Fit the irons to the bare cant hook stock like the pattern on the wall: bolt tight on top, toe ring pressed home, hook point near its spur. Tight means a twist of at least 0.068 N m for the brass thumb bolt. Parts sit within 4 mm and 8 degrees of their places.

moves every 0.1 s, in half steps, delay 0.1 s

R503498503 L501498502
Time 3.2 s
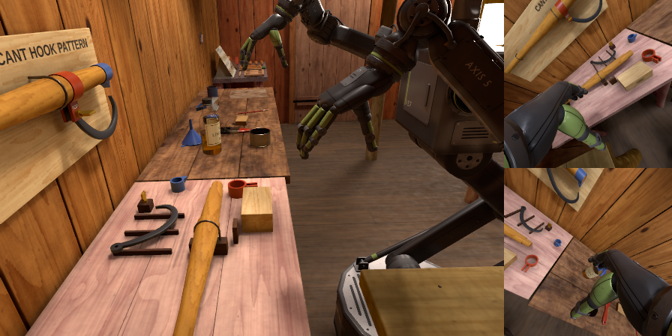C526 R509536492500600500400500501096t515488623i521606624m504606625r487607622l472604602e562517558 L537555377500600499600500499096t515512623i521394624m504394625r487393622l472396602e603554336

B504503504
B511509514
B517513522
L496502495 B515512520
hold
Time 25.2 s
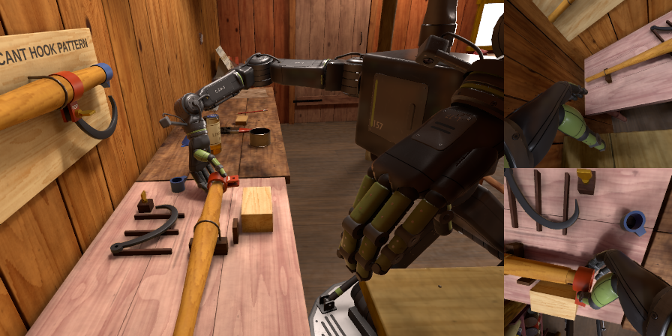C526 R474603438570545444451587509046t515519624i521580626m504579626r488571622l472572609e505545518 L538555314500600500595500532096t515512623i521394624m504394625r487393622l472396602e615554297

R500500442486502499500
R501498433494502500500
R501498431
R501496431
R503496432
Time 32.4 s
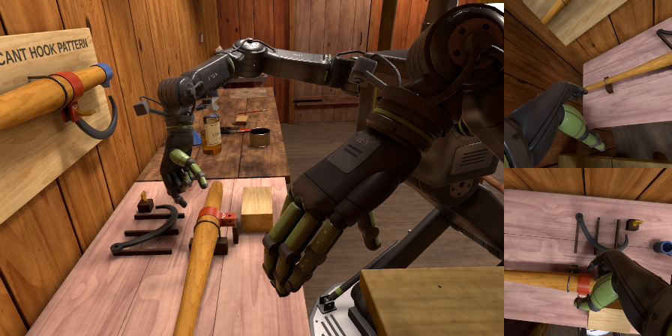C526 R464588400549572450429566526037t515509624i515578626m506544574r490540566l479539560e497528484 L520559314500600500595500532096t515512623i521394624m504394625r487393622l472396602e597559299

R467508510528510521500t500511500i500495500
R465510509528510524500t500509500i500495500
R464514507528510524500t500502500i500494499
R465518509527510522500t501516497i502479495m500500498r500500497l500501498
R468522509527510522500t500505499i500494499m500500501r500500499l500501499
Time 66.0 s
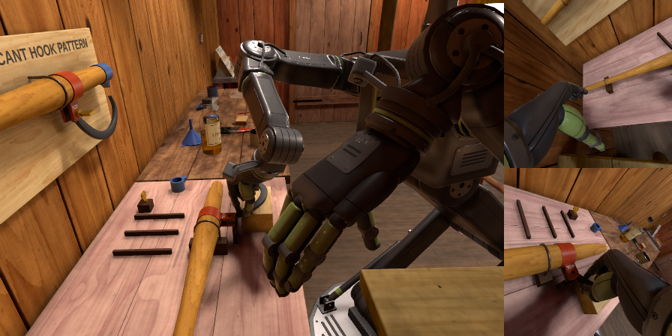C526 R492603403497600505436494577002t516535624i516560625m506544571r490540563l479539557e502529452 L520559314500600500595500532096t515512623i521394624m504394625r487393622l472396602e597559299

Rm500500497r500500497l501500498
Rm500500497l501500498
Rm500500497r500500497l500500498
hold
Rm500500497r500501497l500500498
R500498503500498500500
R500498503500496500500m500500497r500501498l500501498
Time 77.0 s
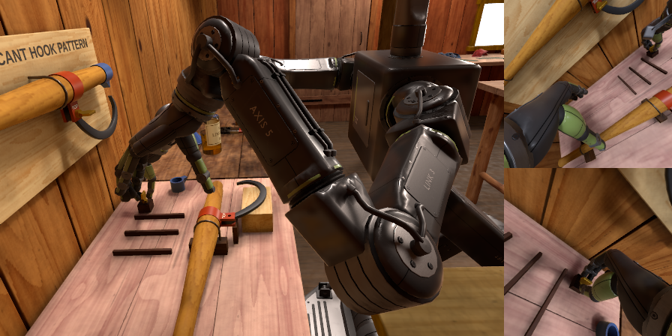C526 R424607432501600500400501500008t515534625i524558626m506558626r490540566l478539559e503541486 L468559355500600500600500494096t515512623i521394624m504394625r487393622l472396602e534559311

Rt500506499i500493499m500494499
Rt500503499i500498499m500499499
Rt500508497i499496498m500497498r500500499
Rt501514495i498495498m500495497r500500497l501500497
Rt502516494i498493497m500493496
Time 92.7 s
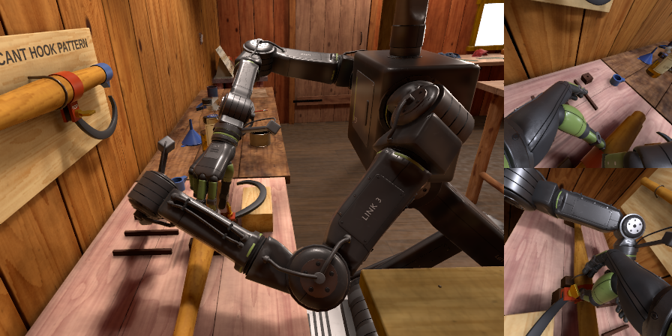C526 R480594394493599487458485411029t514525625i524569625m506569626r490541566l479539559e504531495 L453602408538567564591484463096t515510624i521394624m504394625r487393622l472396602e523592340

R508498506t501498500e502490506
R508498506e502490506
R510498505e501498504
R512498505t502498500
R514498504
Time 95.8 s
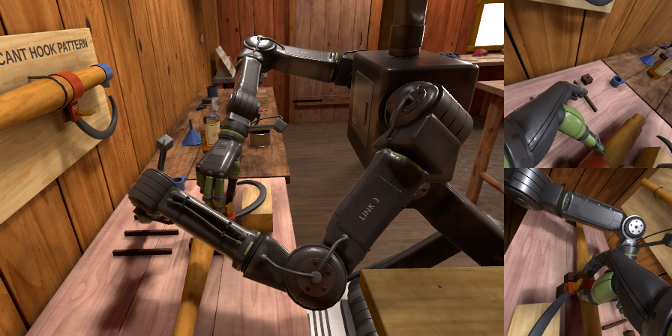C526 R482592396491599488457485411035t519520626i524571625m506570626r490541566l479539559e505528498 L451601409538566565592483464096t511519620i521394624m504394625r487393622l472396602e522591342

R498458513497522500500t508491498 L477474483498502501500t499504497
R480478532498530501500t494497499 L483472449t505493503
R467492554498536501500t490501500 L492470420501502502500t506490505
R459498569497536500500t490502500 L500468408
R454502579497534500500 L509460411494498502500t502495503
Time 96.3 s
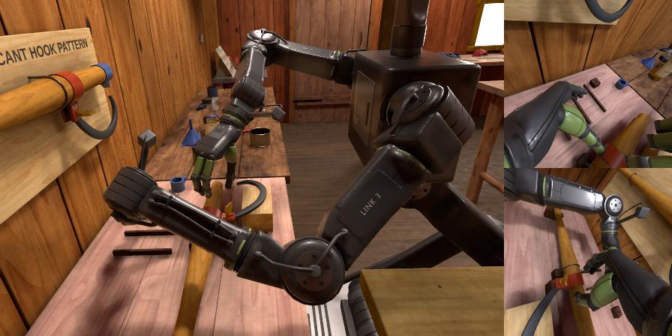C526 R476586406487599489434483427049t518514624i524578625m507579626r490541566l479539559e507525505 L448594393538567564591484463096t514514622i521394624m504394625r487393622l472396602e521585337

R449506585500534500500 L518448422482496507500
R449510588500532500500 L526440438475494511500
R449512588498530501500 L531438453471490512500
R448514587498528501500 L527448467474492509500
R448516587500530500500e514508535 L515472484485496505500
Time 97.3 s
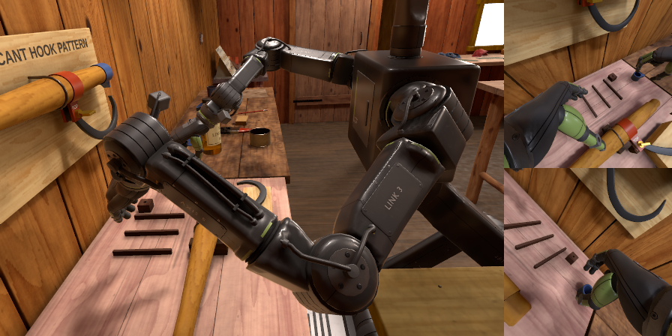C526 R447596453482598496404482479049t516515624i524578625m507579626r490541566l479539559e514534527 L454579376527583549595485473096t515512623i521394624m504394625r487393622l472396602e525575324

R474528543500538500500
R485524526501530502500
R496512511500516503500
hold
R503496500500500500500
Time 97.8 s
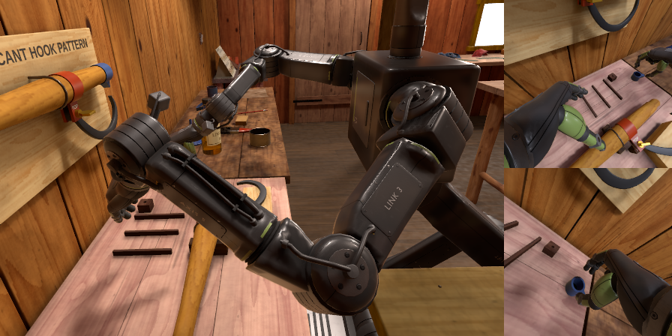C526 R442601459481598499402481500049t516515624i524578625m507579626r490541566l479539559e513537525 L454579376527583549595485473096t515512623i521394624m504394625r487393622l472396602e525575324

hold
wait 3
R501498502
R501498504
hold
hold
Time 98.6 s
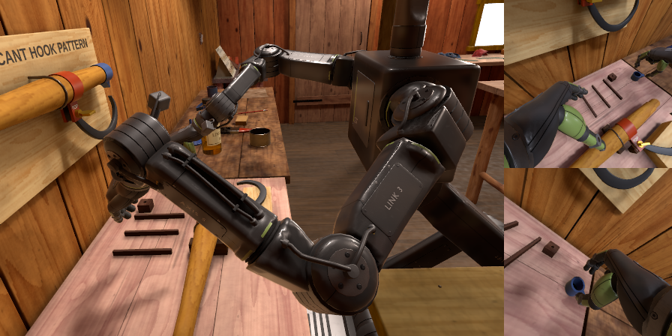C526 R442601460481598499402481500049t516515624i524578625m507579626r490541566l479539559e513537525 L454579376527583549595485473096t515512623i521394624m504394625r487393622l472396602e525576324

hold
R495520504500498497500
R491540505500496497500
R493540504
R497530503
R501526502
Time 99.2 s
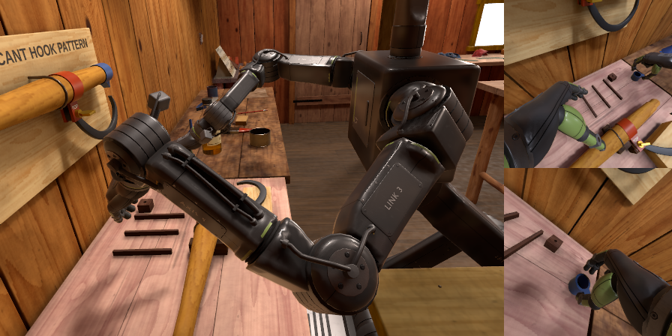C526 R440609460483598499402483498049t516515624i524578625m507579626r490541566l479539559e512542524 L454579376527583549595485473096t515512623i521394624m504394625r487393622l472396602e525576324

R501524502
R501514502
hold
hold
Rt499506500i500494500m500493499
Rt499512500i500488500m500487499
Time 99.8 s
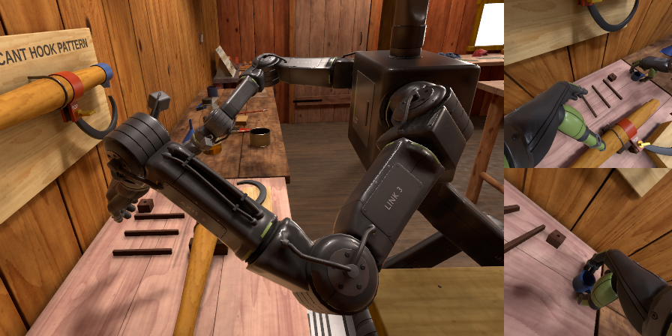C526 R440613460482598499402482498048t516515624i524578625m507579626r490541566l479539559e512544524 L454579376527583549595485473096t515512623i521394624m504394625r487393622l472396602e525575324

Ri500488500m500487500
Rt500507500i500496500m500493500
Rt502515496i498494498m499495497r500500498l500500499
Rt504532490i497487496m499488494r500500497l500500497
Rt505543482i497480493m499482491l501500497
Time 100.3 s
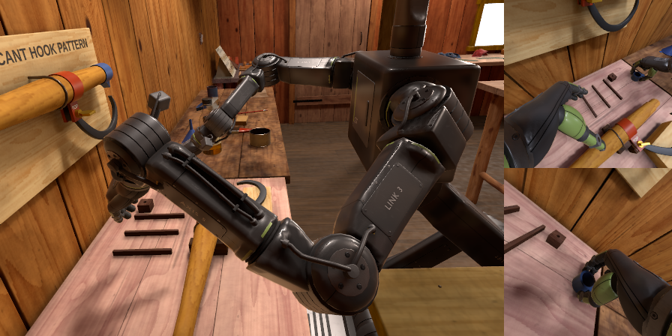C526 R440613460483598499402483498035t515521625i524571626m506570625r490541565l479539559e512544524 L454579376527583549595485473096t515512623i521394624m504394625r487393622l472396602e525576324

Rt505540483i498478493r500500497
Rt505541482i498475492m500479491r500500497l501501498
Rt505541483i497475492l501500498
Rr500500497l500500498
R504494502499500498500l500500498
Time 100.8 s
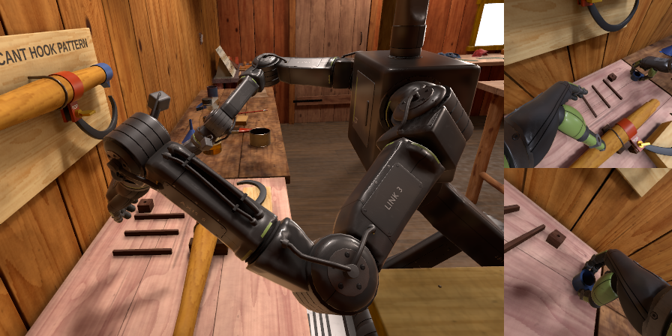C526 R440613460483598499402483498032t515523624i525571625m507570625r490540561l479540555e512544524 L454579376527583549595485473096t515512623i521394624m504394625r487393622l472396602e525575324

R513472500493502498500
R520452496486506496500r500501497l500501498
R521454497478510490500
R521470497471512488500
R523480499468512488500t506542482m498480492r500501498l500501499
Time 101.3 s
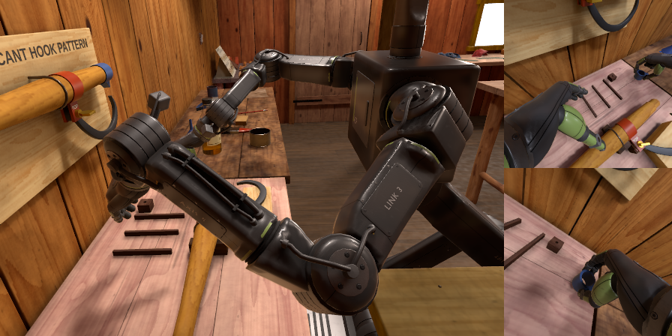C526 R444605459488598487401489506032t515523624i525571625m507570625r490541558l478540552e515541529 L454579376527583549595485473096t515512623i521394624m504394625r487393622l472396602e525575324

R523484499470512486500e516500525
R524486498470512486500e516504525
R529486497468514488500e519508526
R530490498468514488500
R531494497470512486500
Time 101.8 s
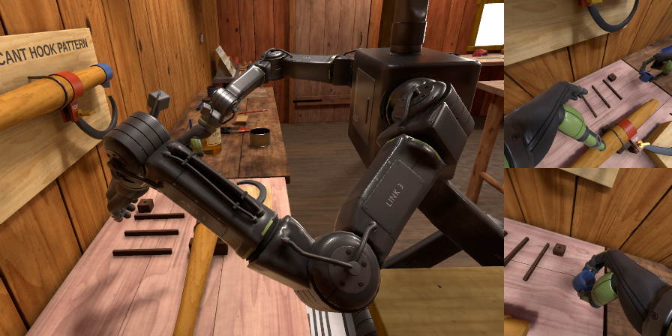C526 R451602457497591460402505519032t515523624i524571625m505569625r490542556l478541551e520543536 L454579376527583549595485473096t515512623i521394624m504394625r487393622l472396602e525576324

R529488494468512488500
R532496494470512486500
R533496496470512486500
R533498496468514488500
R532500494468514488500
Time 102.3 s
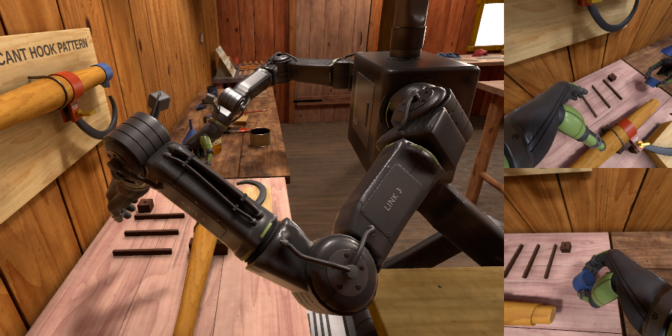C526 R460600454501576435407524527032t515523624i524571625m505569625r490542556l478541551e526548543 L454579376527583549595485473096t515512623i521394624m504394625r487393622l472396602e525576324

R530500493470512486500
R529500494471512488500
R529502494468512488500
R527504495468512488500
R525506495470514486500
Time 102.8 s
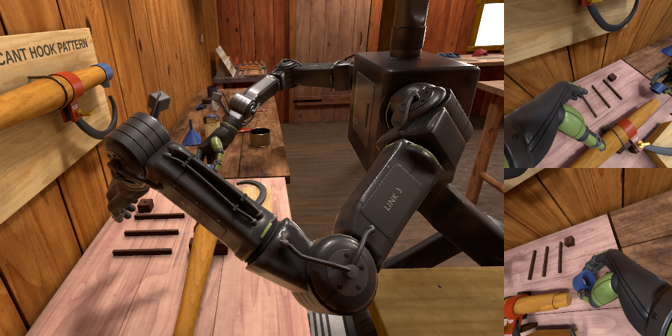C526 R467600452500553415414543528032t515523624i524571625m505569625r490542556l478541551e533555549 L454579376527583549595485473096t515512623i521394624m504394625r487393622l472396602e525576324

R523506493470512486500
R522508495470512486500e521524509
R519506494468514488500e521522509
R516508494470514489500
R512510495471512488500
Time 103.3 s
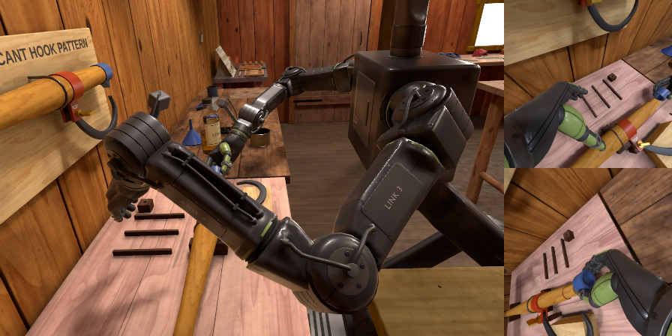C526 R472602449493527404424561523032t515523624i524571625m505569625r490542556l478541551e539562551 L454579376527583549595485473096t515512623i521394624m504394625r487393622l472396602e525576324

R507508496471512488500
R504504499482508491500t505542482r500501499
hold
hold
hold
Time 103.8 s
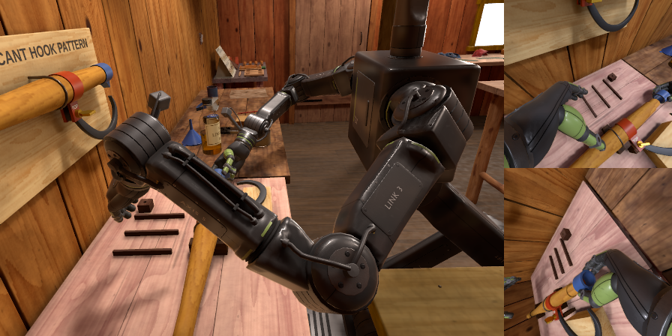C526 R473603449488512401431570517032t514523624i524571625m505569625r490543556l478541551e541567552 L454579376527583549595485473096t515512623i521394624m504394625r487393622l472396602e525576324

hold
R503502492496500501500
R504506483493498501500
R506506479493498501500
R505502478
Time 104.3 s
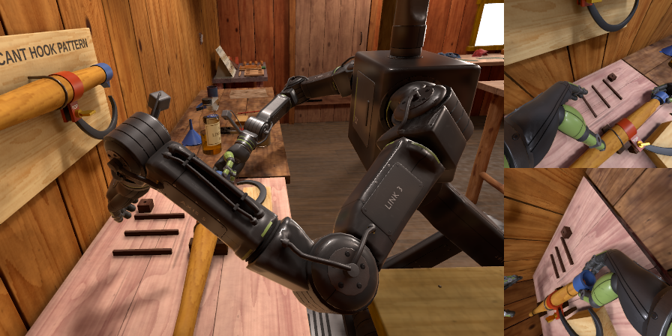C526 R474604445488508401430570514032t514523624i524571625m505569625r490543556l478541551e541570550 L454579376527583549595485473096t515512623i521394624m504394625r487393622l472396602e525575324

R502498477497500500500
R501496476
R502498475
R502496477
R502496477
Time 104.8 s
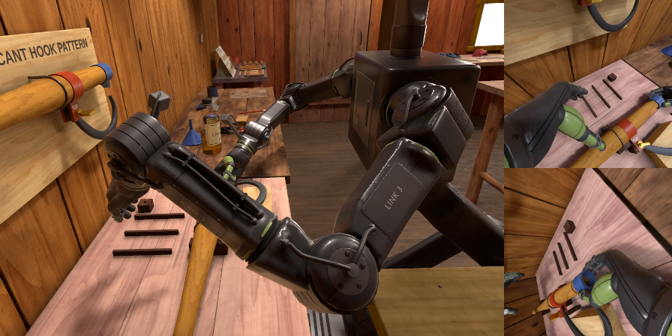C526 R474604439489507401430570513032t513523624i524571625m505569625r490543556l478541551e538575546 L454579376527583549595485473096t515512623i521394624m504394625r487393622l472396602e525576324

R502496477
R503496479
R503496479500500500500
R502496472
R504496468i497477493m501480492
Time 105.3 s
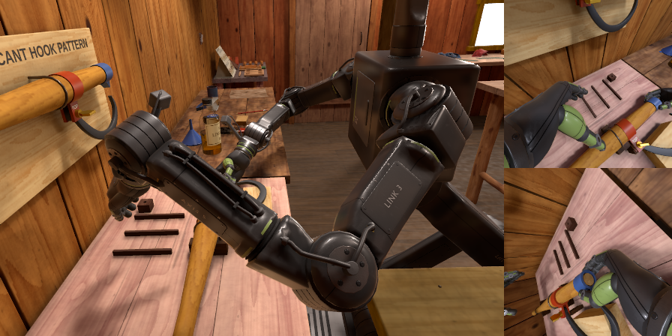C526 R474604436487507401431571514032t512523624i524570625m505569624r490543556l478541551e537577544 L454579377527583549595485473096t515512623i521394624m504394625r487393622l472396602e525575325

R504496468
hold
hold
hold
hold
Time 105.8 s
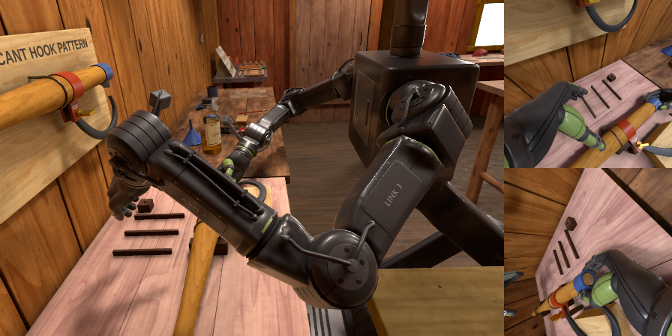C526 R474604436487507401431571514032t513522624i525570625m506569624r490543556l478541551e537578543 L454579377527583549595485473096t515512623i521394624m504394625r487393622l472396602e525576324

hold
R503494479
R502494487
R502494496
R503494503
R501494502
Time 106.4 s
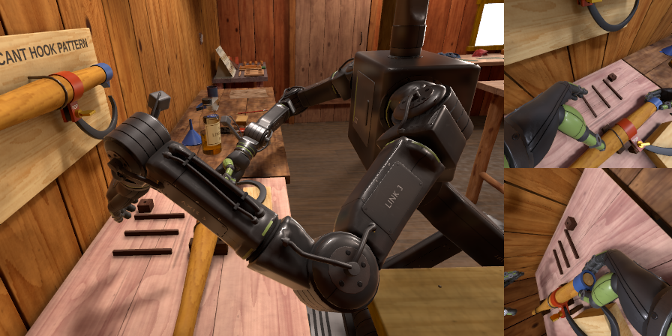C526 R474604436488507401431571513032t513522624i525570625m506569625r490543556l478541551e537576544 L454579376527583549595485473096t515512623i521394624m504394625r487393622l472396602e525576324

hold
hold
R503498500500500500500 B500500500
hold
hold
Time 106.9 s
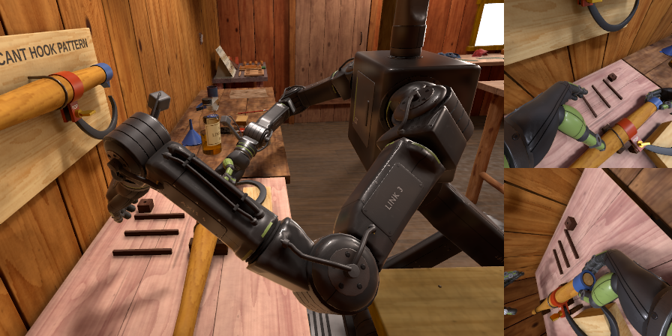C526 R474604436488507401431571513032t513523624i525570625m506569625r490543556l478541551e537576544 L454579376527583549595485473096t515512623i521394624m504394625r487393622l472396602e525575324

hold
Rt503527492i498486496m500487495
Rt500505499i500498499m500498499
Rt500498500i500502500m500502500
Rt500496500i500504500m500503500
Rt500492499i499507500m500507500r500499501l500499501
R501498502t501492500i499508500m500509500r500499502l500499504
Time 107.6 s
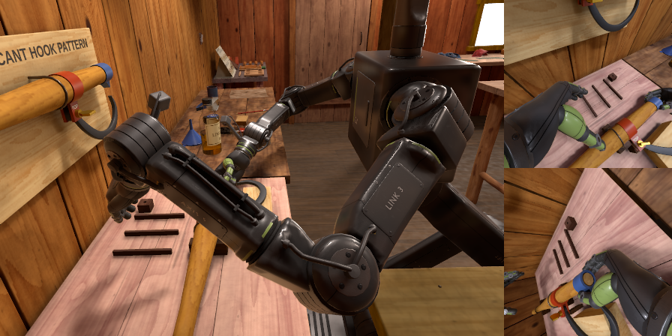C526 R474604436489507401431571513041t513518624i525575625m506573625r490543556l478541551e537576545 L454579376527583549595485473096t515512623i521394624m504394625r487393622l472396602e525576324

Rt502496500i499504500m500508500r500499505l500499503
Rt502500500i499500500m500501500r500499504l501499506
Rt501502500r500499507
Rl501499504
Rt500502500r500499505
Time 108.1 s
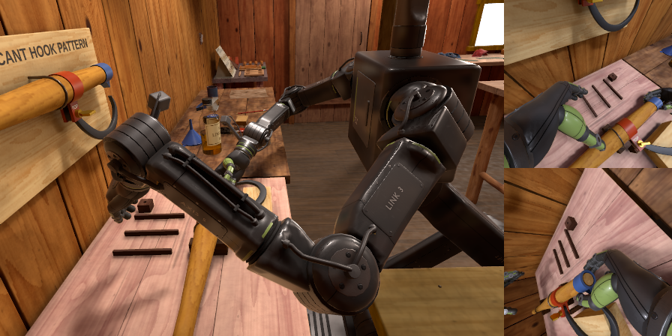C526 R474604436489507401431571513048t515515624i524578625m506578625r490541564l479539558e537576545 L454579376527583549595485473096t515512623i521394624m504394625r487393622l472396602e525576324

Rl500500501
hold
R502496506
R503494521
R500490534
R500486537
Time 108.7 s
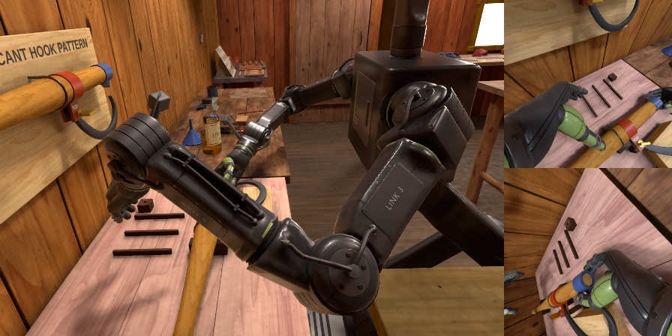C526 R474604440488507401431571513047t515516624i524578625m506578625r490540566l479539559e539573547 L454579376527583549595485473096t515512623i521394624m504394625r487393622l472396602e525576324

R503476534
R503452531
R502430530
R501420528
R501432523
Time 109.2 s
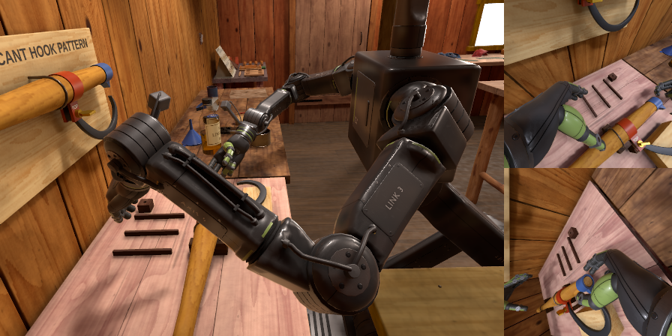C526 R474592449488507401431571513047t515516624i524578625m506578625r490540566l479539559e543561554 L454579376527583549595485473096t515512623i521394624m504394625r487393622l472396602e525576324

R502464512
hold
hold
hold
hold
hold
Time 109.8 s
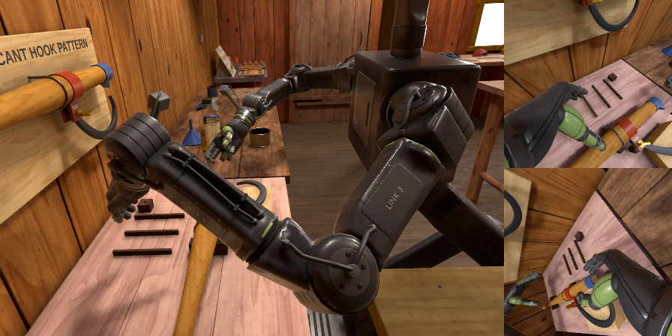C526 R474585451489507401431571513047t515516624i524578625m506578625r490540566l479539559e544559555 L454579376527583549595485473096t515512623i521394624m504394625r487393622l472396602e525576324

R502498499
hold
hold
hold
hold
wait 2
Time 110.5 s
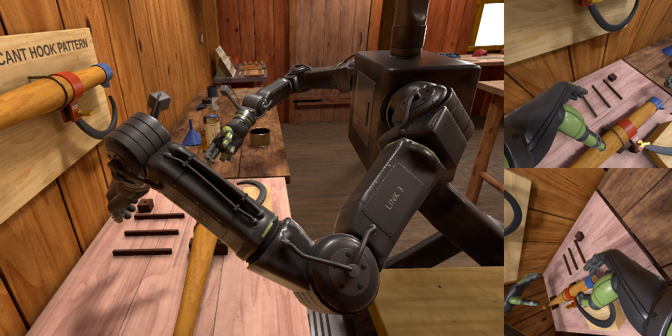C526 R474585451489507401431571513047t515516624i524578625m506578625r490540566l479539559e543559555 L454579376527583549595485473096t515512623i521394624m504394625r487393622l472396602e525576324

hold
hold
hold
hold
hold
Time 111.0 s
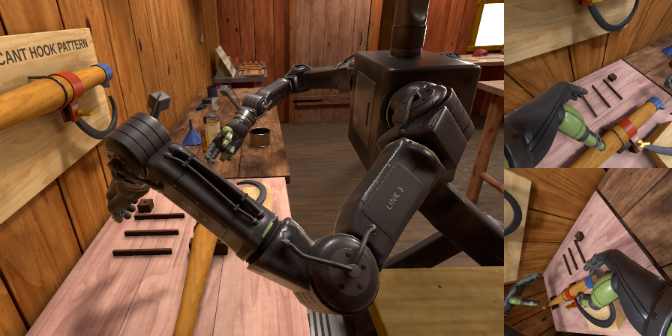C526 R474585451489507401431571513047t515516624i524578625m506578625r490540566l479539559e543559555 L454579376527583549595485473096t515512623i521394624m504394625r487393622l472396602e525576324

done
